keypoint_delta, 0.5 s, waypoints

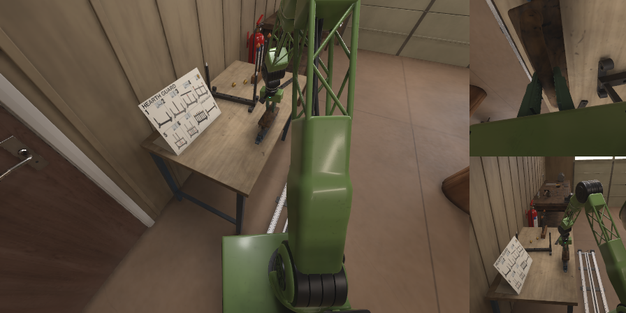R 201 632 829, 12 99 8, -89 7 46, 21. Base. Camera 1488, 0 78 62, 100 0 0

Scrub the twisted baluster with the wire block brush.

R506504511481502509519499490 B500500500
